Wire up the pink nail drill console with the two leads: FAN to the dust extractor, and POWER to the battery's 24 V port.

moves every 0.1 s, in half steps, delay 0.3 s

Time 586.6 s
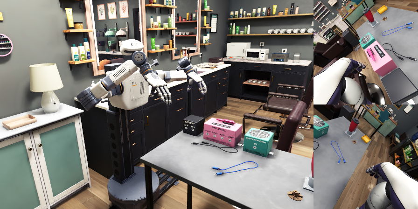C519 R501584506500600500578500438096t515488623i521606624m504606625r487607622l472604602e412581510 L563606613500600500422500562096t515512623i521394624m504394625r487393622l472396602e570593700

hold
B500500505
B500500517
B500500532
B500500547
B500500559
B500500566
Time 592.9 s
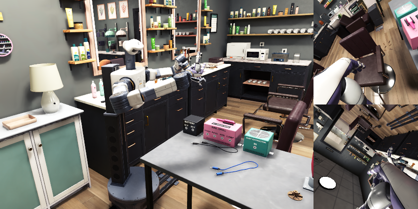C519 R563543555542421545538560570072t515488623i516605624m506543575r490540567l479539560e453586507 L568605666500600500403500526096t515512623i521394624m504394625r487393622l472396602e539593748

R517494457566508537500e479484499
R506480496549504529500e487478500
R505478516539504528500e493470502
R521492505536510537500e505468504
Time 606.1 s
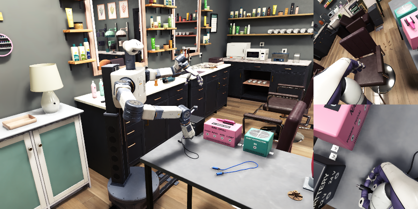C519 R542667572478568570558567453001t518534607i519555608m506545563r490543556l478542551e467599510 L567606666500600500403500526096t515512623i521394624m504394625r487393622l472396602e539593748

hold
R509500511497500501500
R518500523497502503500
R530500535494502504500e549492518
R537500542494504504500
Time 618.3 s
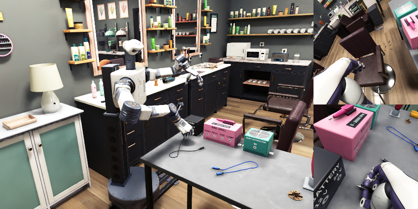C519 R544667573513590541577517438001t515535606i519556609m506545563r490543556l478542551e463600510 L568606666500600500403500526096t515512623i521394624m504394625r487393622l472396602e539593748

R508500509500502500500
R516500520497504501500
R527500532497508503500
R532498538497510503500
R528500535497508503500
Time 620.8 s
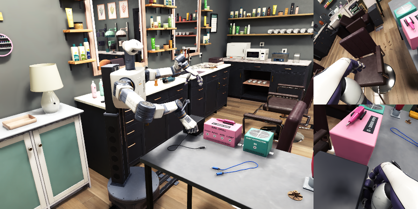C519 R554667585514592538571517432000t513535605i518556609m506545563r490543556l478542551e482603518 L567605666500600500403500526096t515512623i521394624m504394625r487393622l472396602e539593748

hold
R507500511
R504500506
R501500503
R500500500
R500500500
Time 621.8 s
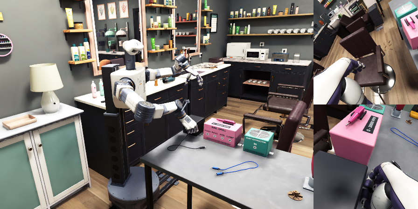C519 R554667585514592538572517433000t515535606i519555609m506545563r490543556l478542551e481603517 L567605666500600500403500526096t515512623i521394624m504394625r487393622l472396602e539593748

Rt503513492i503486490
Rt502509495i502490494m500500499
Rt502506496i501492495
hold
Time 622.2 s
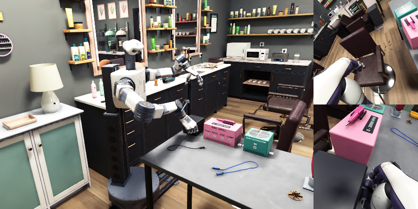C519 R554667585514592538572517433000t516535606i519555609m506545563r490543556l478542551e480603517 L568606667500600500403500526096t515512623i521394624m504394625r487393622l472396602e539593748

Rt501506496
Rt501507496i501491495
Rt502509495i502490494m500500501
Rt501505498i501494497
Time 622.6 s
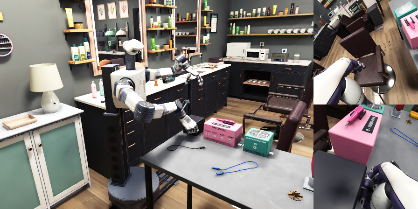C519 R554667584514592538572517433001t516535606i519555609m506545562r490543556l478542551e480603517 L567606666500600500403500526096t515512623i521394624m504394625r487393622l472396602e539593748

Rt501500500i500499500m500500499
Rt500498500i500502500m500500499
Rt500495501i500504499
Rt500491501i499512499m500499503r500499502l500499501
Rt501491501i499511499m500498507r500498505l501497503
Rt501497499i499507499m500498508r500499504l500499504
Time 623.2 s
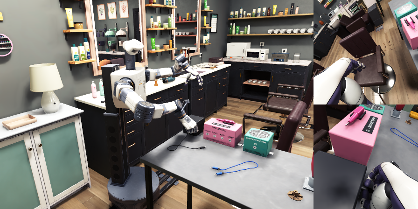C519 R554667584514592538572517433003t516533606i518557609m506545562r490543556l478542551e480603517 L567605666500600500403500526096t515512623i521394624m504394625r487393622l472396602e539593748

Rm500499507r500498506l500499503
Rt501502499i500499500m500501506r500499505l500499506
Rm500501504
R498500499
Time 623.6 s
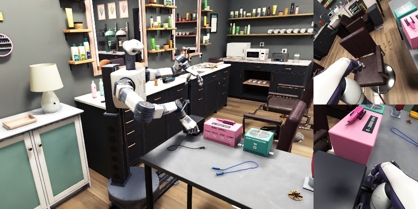C519 R554667584514592538572517433015t516525607i517568607m506543569r490542560l478540554e480603517 L567606666500600500403500526096t515512623i521394624m504394625r487393622l472396602e539593748

Rm500500501r500500502
R499492497500502500500
R500478494500504500500
R501464479498510499500
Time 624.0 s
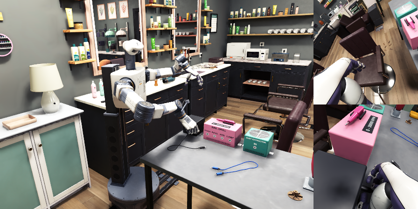C519 R554667584514592538572517433014t517527606i517567608m506543574r490541565l478539559e480603517 L568606666500600500403500526096t515512623i521394624m504394625r487393622l472396602e539593748

R504456457495520496500
R506458432493534496500e483474488
R509470410492546493500
R511492398490554492500
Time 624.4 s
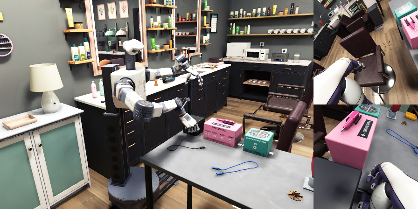C519 R554662581516592536568516429013t517527606i517567608m506543574r490541566l478539559e479602516 L568606666500600500403500526096t515512623i521394624m504394625r487393622l472396602e539593748

R512516394488558492500
R512534403488558492500e503518503
R511544417490550492500e512516508
R508540437492540493500e512518508
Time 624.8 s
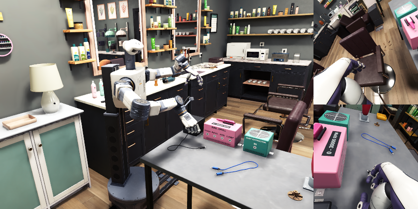C519 R556657562531592523542508410013t517527606i517567608m506543574r490541566l478539559e475599514 L567606666500600500403500526096t515512623i521394624m504394625r487393622l472396602e539593748

R506530458493528496500
R504520476496516499500
R501508490498508499500
hold
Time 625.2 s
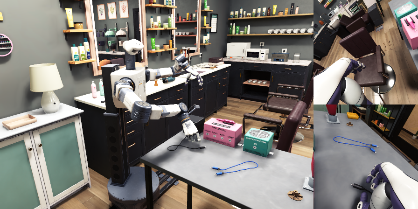C519 R558665546540592505510501401013t517527606i517567608m506543574r490541566l478539559e476602515 L568606666500600500403500526096t515512623i521394624m504394625r487393622l472396602e539593748

hold
R500500500
hold
hold
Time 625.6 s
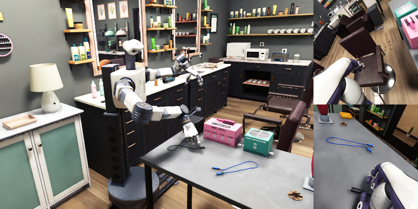C519 R559667543540591502505500400013t517527606i517567608m506543574r490541566l478539559e477604516 L567605666500600500403500526096t515512623i521394624m504394625r487393622l472396602e539593748

R508508501500494500500
R515518501500490500500
R523532499500486500500
R528540499501484498500
R521540501501486498500
R510532501t500505500i500495500
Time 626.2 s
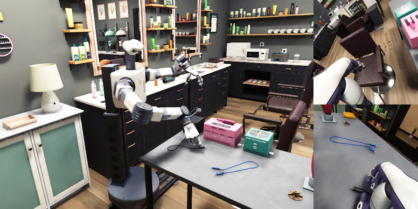C519 R561670543540591504509500400013t517527606i517567608m506543574r490541566l478539559e478605516 L567606666500600500403500526096t515512623i521394624m504394625r487393622l472396602e539593748

R502518501500498500500
Ri500495500
Ri501495500
R501502498i501495500
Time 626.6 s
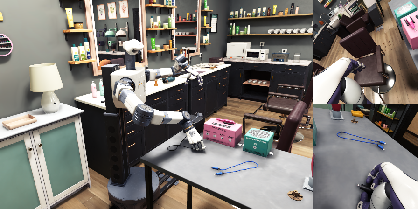C519 R564677544541591507517500401009t517530606i518563608m506543574r490541566l478539559e478608517 L567606666500600500403500526096t515512623i521394624m504394625r487393622l472396602e539593748

Rt500502500i501495500
Rt500503500i500495500
Rt500504500i500495500
Rt500502499i500498498
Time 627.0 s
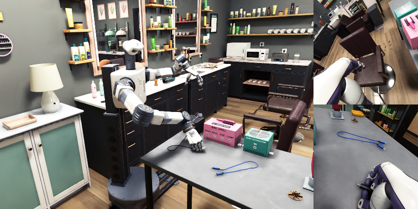C519 R564677544540591507517500401004t518532606i519558608m506543574r490541566l478539559e478608517 L567606666500600500403500526096t515512623i521394624m504394625r487393622l472396602e539593748

Rt501507496i502493495m500500498r500500498l501501498
Rt501512493i502489492m500500497r500500497
Rt501508496i502492495m500500497l501501497
R500498500t500504499i500495498m500500497r500500497
